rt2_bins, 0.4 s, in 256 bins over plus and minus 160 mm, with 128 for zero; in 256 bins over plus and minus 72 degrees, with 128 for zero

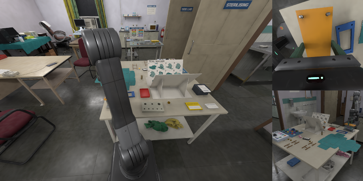R 501 131 122, 0 0 -100, 99 -16 0, 85. Base. Head -4 40. Camera -84 -5 674, 76 -5 -64, -7 -100 0

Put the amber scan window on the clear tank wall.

0 128 128 127 129 128 128 32 128 128 128 128 128
